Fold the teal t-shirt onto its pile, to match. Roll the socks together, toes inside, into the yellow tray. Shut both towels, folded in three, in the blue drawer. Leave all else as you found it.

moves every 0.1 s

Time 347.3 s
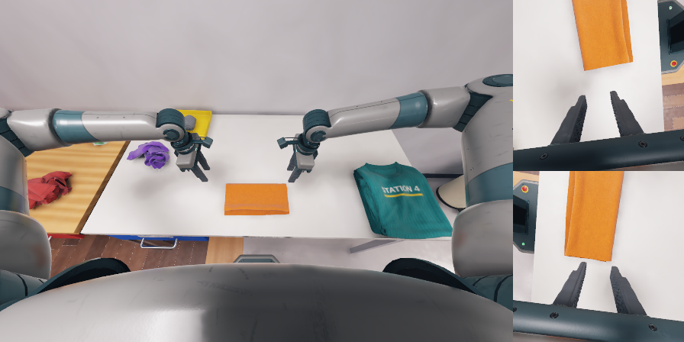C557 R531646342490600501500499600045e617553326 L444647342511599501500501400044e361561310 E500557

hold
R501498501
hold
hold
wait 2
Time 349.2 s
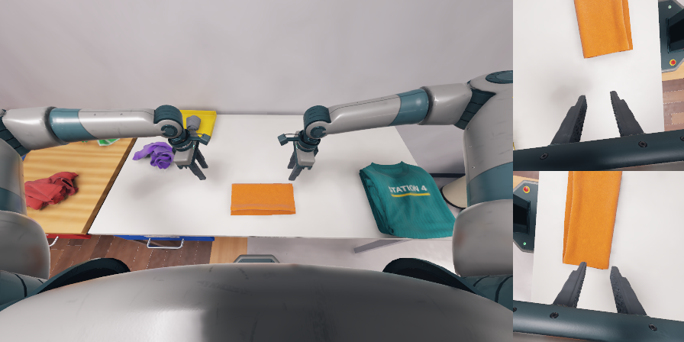C557 R531646343490599500500500600045e616551327 L442646343510599500500500400044e359560310 E500557

B501547499
B501553500
B500558499
B500562499
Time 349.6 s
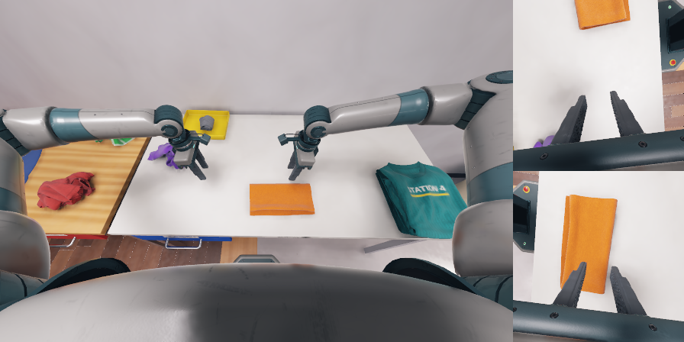C557 R531646343490599500500500600045e616551326 L443646343510599500500500400044e359560310 E500557

R499499498 B501566499
L499499499 B501569500
B500570499
B500570499
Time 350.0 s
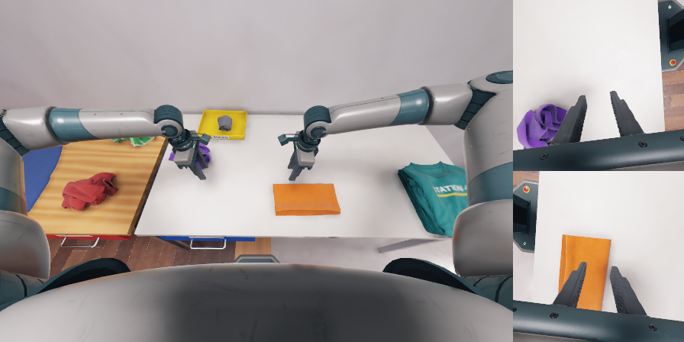C557 R532646343490600500500500600045e617551327 L443646343510599500500500400044e360560310 E500557

B501569499
B501568499
B500565499
B500561499
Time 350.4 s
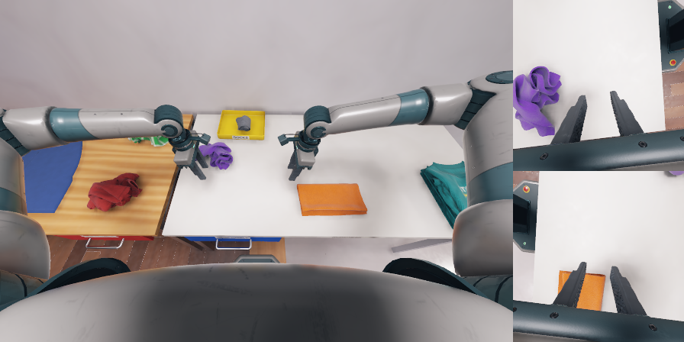C557 R532646343490600500500500600045e617551327 L443646343511599500500500400044e360560310 E500557

B500556500
B501551500
B501545499
B500538499
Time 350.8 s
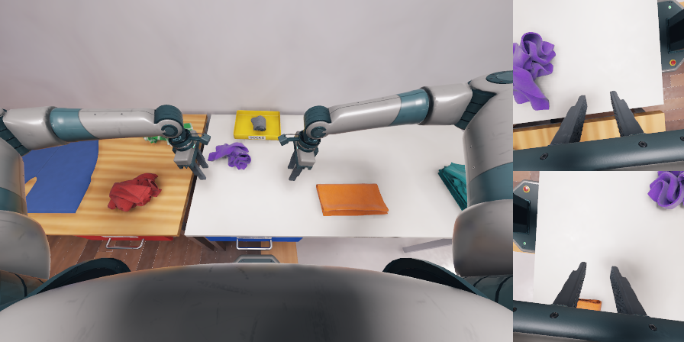C557 R532646343490600500500500600045e618551327 L444646343511599500500500400044e361560310 E500557

B500530500
B500522500
B500513500
hold
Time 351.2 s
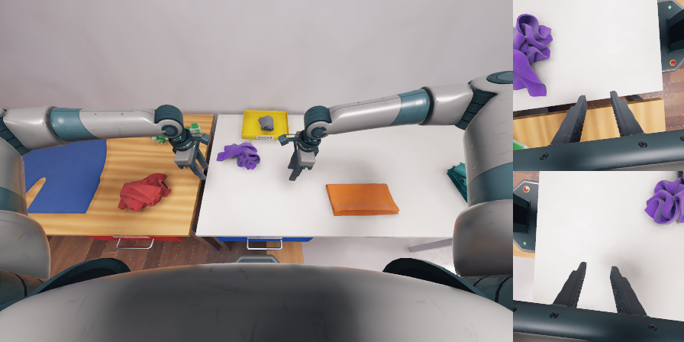C557 R533646343491600500500500600045e619551327 L444646343511599500500500400044e362560310 E500557

hold
hold
hold
hold
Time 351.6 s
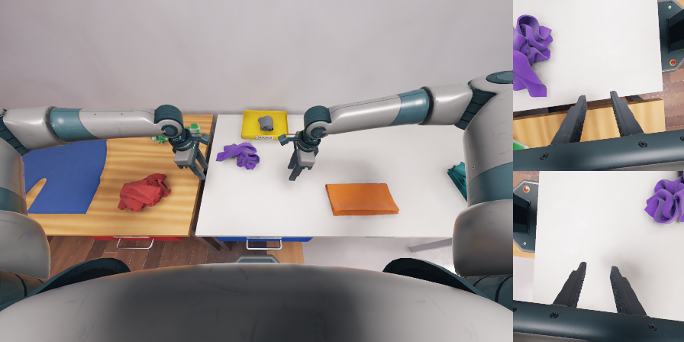C557 R531646343490599500500500600045e616551327 L443646343510599500500500400044e359560310 E500557

hold
hold
hold
hold
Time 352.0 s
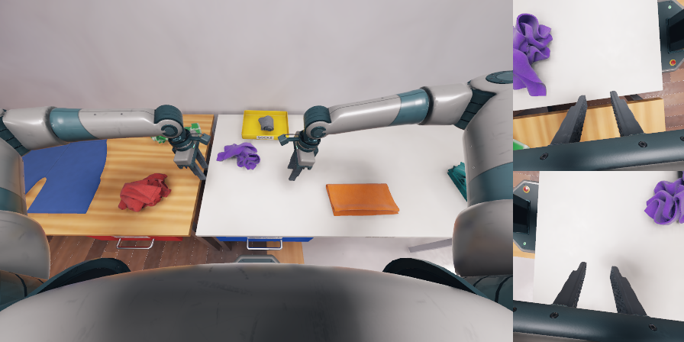C557 R532646343490600500500500600045e617551327 L443646343511599500500500400044e360560310 E500557

L501503509500497500500
L501508520500494500500
L500514535500489499500
L501519545500485499500
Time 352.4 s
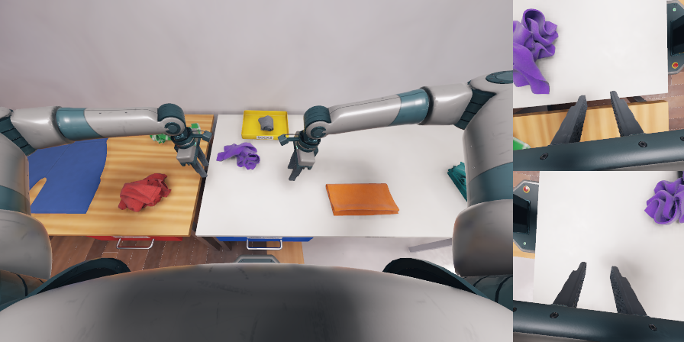C557 R532646343490600500500500600045e617551327 L443648349511599501506500400044e362561312 E500557

L501522550500483499500
L501523550501482500496
L502523548501482500500e523513517
L502523545501481499500e524512517
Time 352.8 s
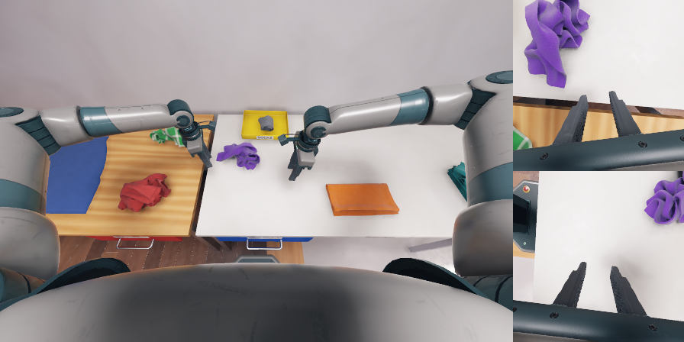C557 R532646343490600500500500600045e617551327 L443656365511599502525499403040e368566316 E500557

L502523541501480499500e523513515
L502523538502479499500
L502523535502479500500
L503523533502479500500
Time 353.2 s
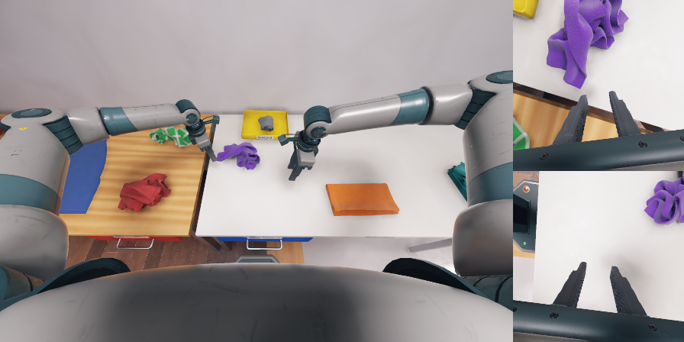C557 R532646343490600500500500600045e617551327 L444664378511599505547499412040e375570321 E500557

L503523531501479500500
L503522527501479499494
L502519521501482499500
L502514515501486500500
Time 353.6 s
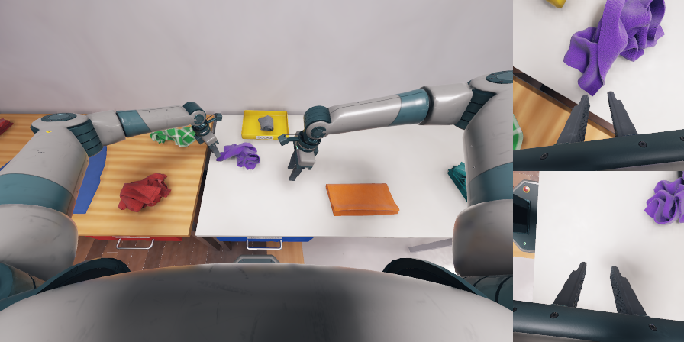C557 R532646343490600500500500600045e617551326 L445671388510599508566499425034e382575324 E500557

L501509508501491500500
hold
hold
hold
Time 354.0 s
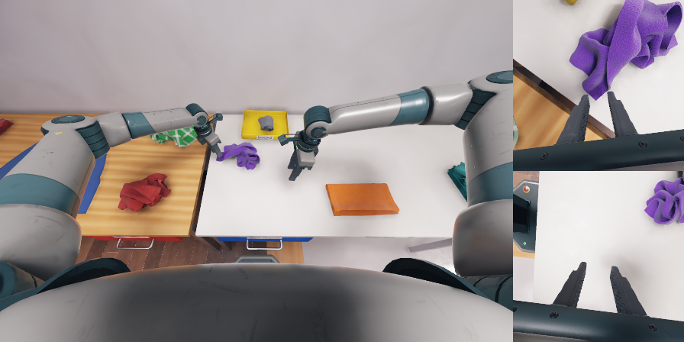C557 R532646343490600500500500600045e617551327 L445674390510599510572500430034e384577324 E500557

hold
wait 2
L501499500500497500500
L502499501500492500500
L503501503500487500500
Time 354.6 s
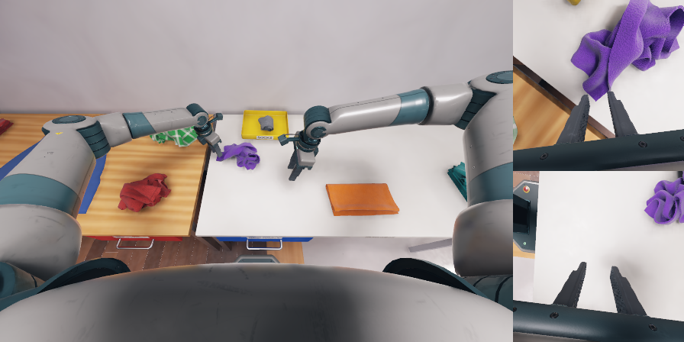C557 R532646343490600500500500600045e617551326 L445674391509599510575500434034e384577324 E500557

L504502505500482500500
L505505505500479500500
L505506505500478500500
L505509505500478500500e515506506
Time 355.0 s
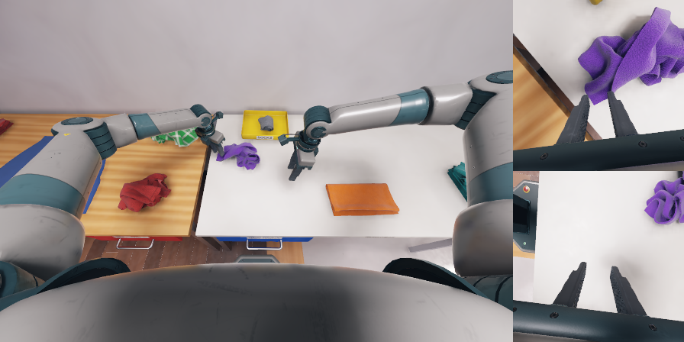C557 R532646343490600500500500600045e617551326 L447676392507599512588499453034e387579325 E500557

L505510505501478501500
L505513505501478501500
L505517504501480500500
L504519504500483500500
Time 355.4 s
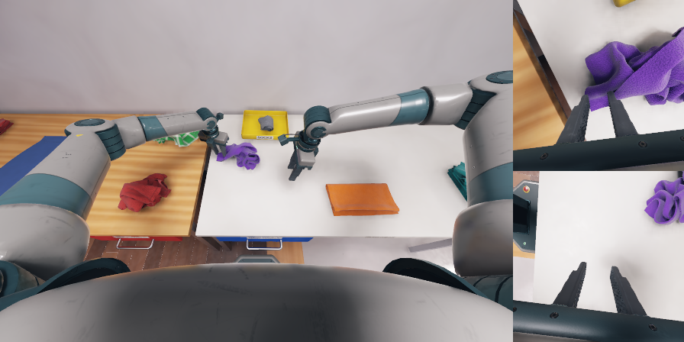C557 R532646343490600500500500600045e617551326 L448681394503599513597500475034e391582327 E500557

L503519502500488500500
L502514501500493500500
hold
hold
